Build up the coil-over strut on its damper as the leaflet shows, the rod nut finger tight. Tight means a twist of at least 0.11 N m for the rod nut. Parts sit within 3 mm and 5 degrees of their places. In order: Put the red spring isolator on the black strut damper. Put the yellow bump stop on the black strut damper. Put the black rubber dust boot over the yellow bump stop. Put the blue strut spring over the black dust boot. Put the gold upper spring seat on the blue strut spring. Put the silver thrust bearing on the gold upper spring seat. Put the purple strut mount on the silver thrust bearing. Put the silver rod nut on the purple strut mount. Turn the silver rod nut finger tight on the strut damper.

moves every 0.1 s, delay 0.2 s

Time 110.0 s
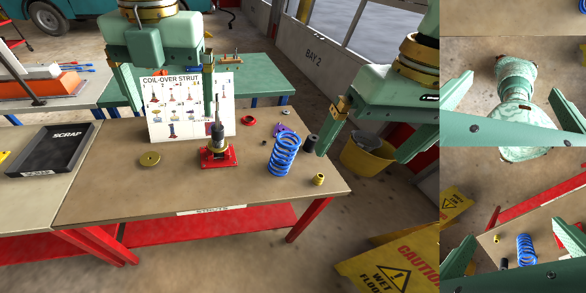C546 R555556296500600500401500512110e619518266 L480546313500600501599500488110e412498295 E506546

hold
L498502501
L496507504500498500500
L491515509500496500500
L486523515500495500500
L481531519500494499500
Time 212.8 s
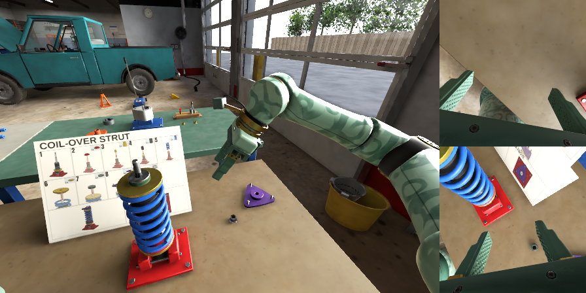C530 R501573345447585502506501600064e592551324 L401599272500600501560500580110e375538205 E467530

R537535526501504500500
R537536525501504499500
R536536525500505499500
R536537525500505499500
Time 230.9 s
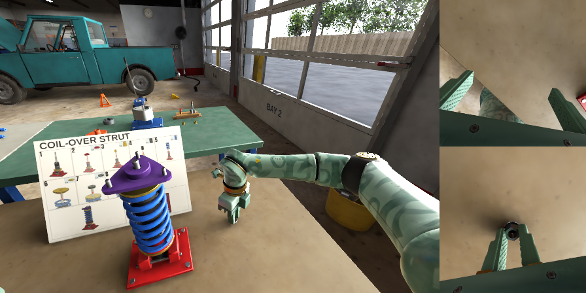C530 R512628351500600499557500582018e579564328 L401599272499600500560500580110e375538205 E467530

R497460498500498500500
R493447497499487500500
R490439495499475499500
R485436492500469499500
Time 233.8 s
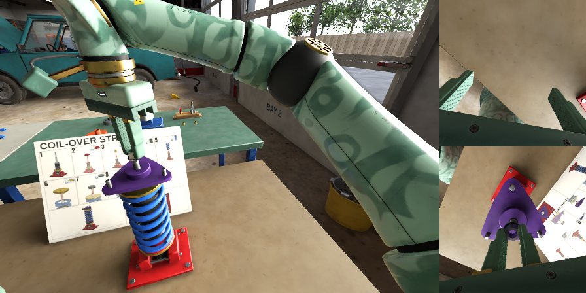C530 R461548323500600500411500546018e530513322 L401599272499600500560500580110e375538205 E467530

R500505499
R501505499
R501506499
R502506500
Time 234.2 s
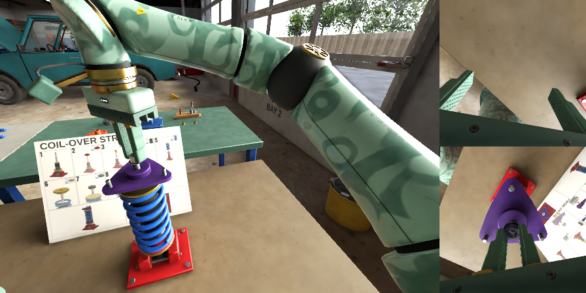C530 R460550323500600500411500546018e530514323 L401599272499600500560500580110e375538206 E467530

R502504499
R502504499
hold
hold
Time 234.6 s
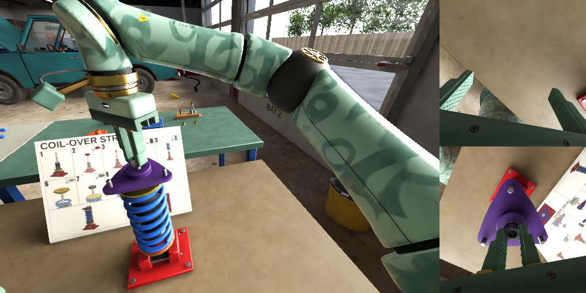C530 R460552323499600500411499546018e531515323 L401599272500600500560500580110e375538206 E467530

R502504499500523500500
R502504499500546500500
R502504499500556500500
R502504499500557500500e498512504
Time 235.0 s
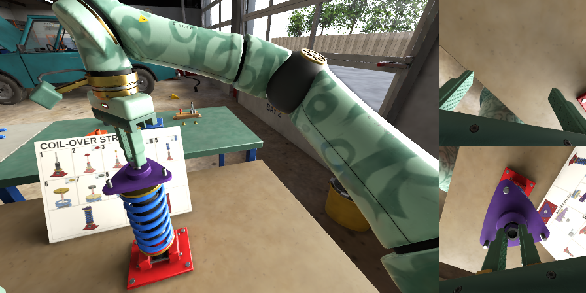C530 R460552323499600500423499564018e530516324 L401599272500600500560500580110e375538206 E467530

R502503499500557500500e498512504
R502503500500557501500
R501503500500557501500
R501503500500557500500
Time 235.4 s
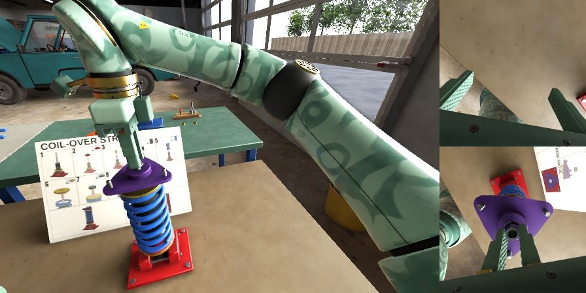C530 R460552323500600500493500600018e529519325 L401600273500600501560500580110e375538206 E467530

R501502500500558500500
R502502500500558500500
R502502501500558500500e500505502
R502502501500558500500e502501501
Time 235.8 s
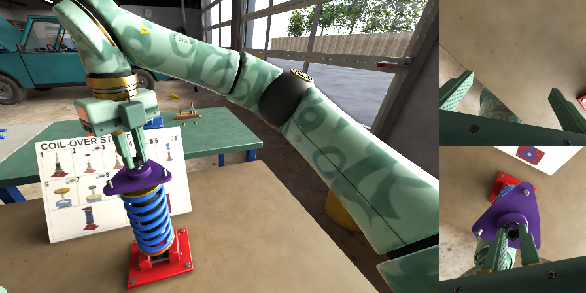C530 R460552323500600500568500573018e528523326 L401600273500600500560500580110e375538206 E467530

R502501501501557500500
R502501501501557500500e500500500
R502501501500558500500e501499500
R503501502500558500500
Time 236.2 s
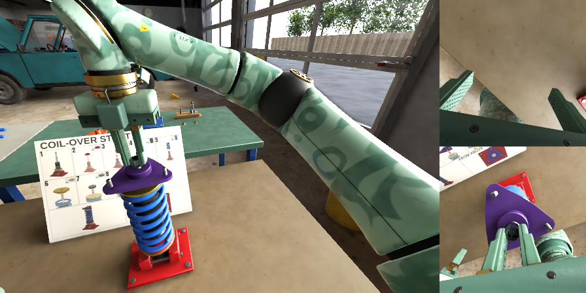C530 R460551322499600500600501501018e528523326 L401599272500600501560500580110e375538205 E467530

R503501502501557500500e501498500
R503501501501557500500
R504501501500558500500e501500501
R504501501500558500500e501501501
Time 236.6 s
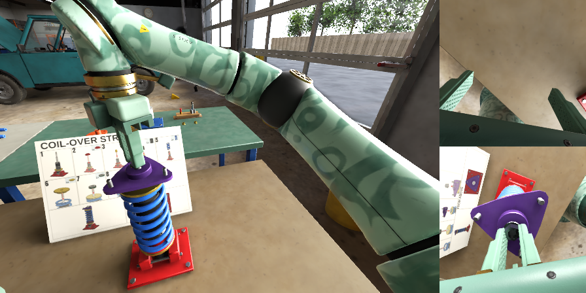C530 R460552323499600500569500428018e528523326 L401599272500600500560500580110e375538206 E467530

R504501501500558500500e501501501
R504501500500554500500e500503501
R504501500500535499500
R504501500500514499500
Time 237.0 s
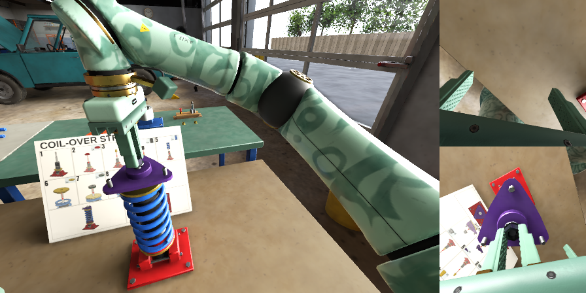C530 R460551323499600500495500400018e528523325 L401599272500600501560500580110e375537205 E467530

hold
hold
R502499500500500500500
hold
hold
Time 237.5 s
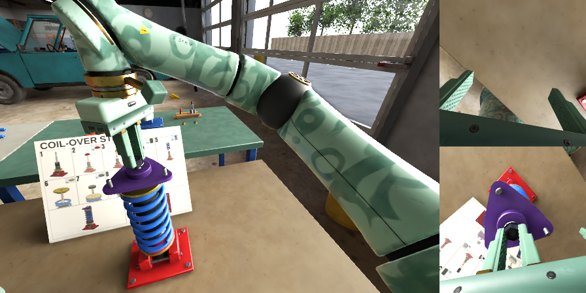C530 R460552323499600500474500403018e528524326 L401599272500600500560500580110e375538205 E467530

hold
R501499500
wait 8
R500499499500500500540
hold
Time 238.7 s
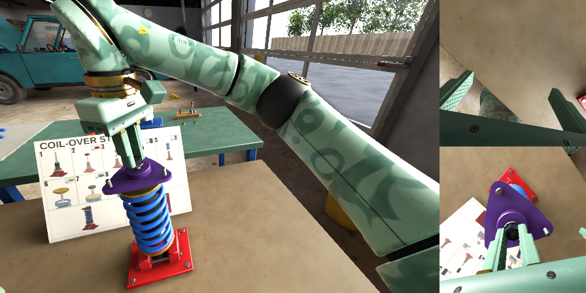C530 R460552323499600500474500403018e527524325 L401599272499600500560500580110e375538205 E467530

hold
R501500500
R502500500500490499500
R503501500500469499500
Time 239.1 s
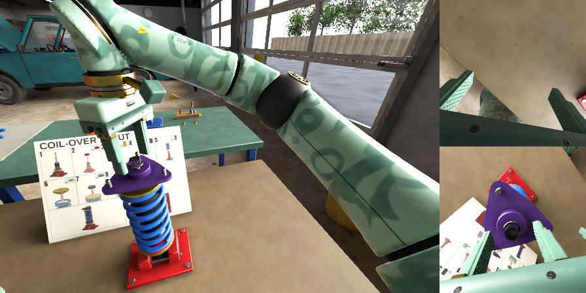C530 R459552323499600500474500403058e527524325 L401599272499600500560500580110e375538205 E467530

R503500499500452499500
R502499499500445500500
R500499499500444500500
R500499500500445500500
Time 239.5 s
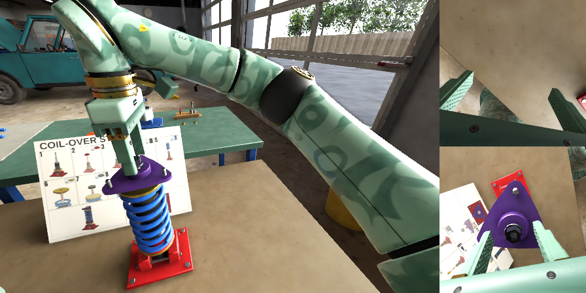C530 R460552323500600500512500401058e528522325 L401599272499600500560500580110e375538205 E467530

R500499500500445500500
R500499500500445500500
R500500500500444500500
R500499500500444500500
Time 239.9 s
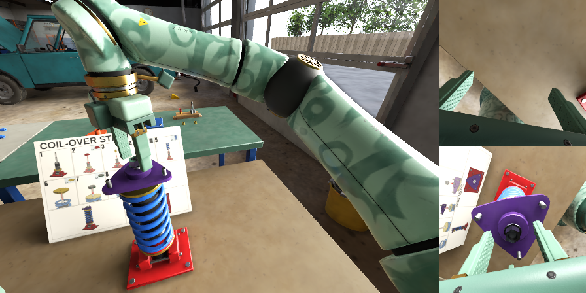C530 R460552323500600500586500448058e530518324 L401599272499600500560500580110e375538205 E467530

R500499500500445500500
R500499499500444500500e501495498
R500499499500444499500
R500499499500444500500
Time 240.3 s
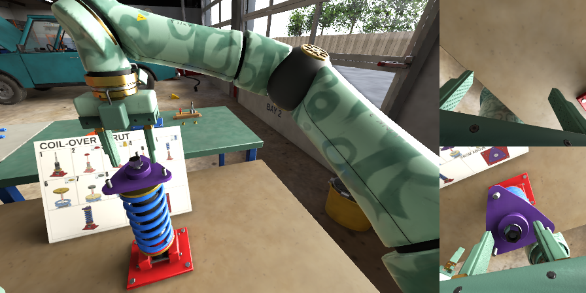C530 R460552323500600500599501516058e530514323 L401599272499600500560500580110e375538205 E467530

R500499500500444500500
R501499500500445500500
R501499500500445500500
R501499499500444500500
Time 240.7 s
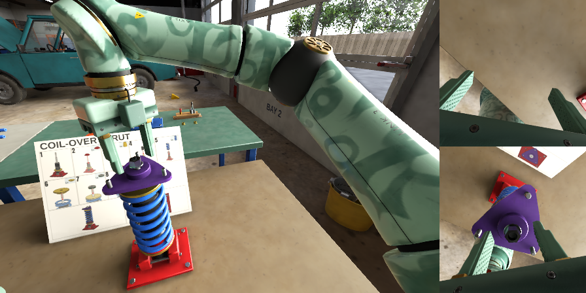C530 R460552323500600500548500588058e531512322 L401599272499600500560500580110e375538206 E467530

R501500499500444500500
R500500500500444500500
R500499500500445499500
R500499500500445499500e499498498
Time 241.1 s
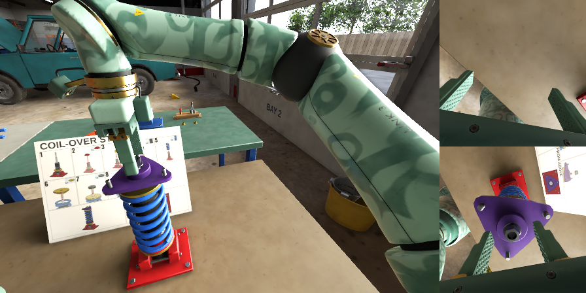C530 R460552323500600500470500595058e531510321 L401599272499600500560500580110e375538206 E467530

R500499499500444500500
R501499500500444500500
R501499499500444500500
R501499499500444499500
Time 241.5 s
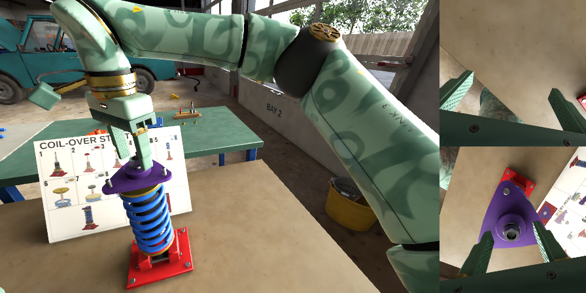C530 R460552323500600500410500544058e531508320 L401599272500600500560500580110e375538205 E467530

R500502500500455499500
R500508500500476500500
R501511499
R501511499500499500500
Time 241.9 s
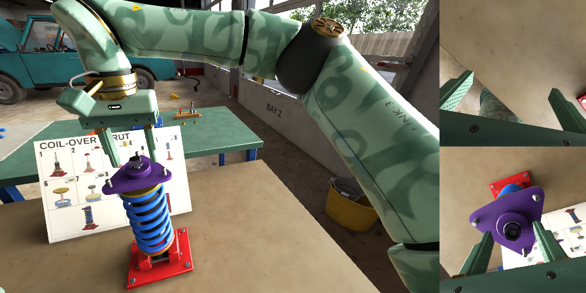C530 R460553323500600500403500477058e532507319 L401599272499600500560500580110e375538205 E467530

R501507499
R500504499
hold
hold
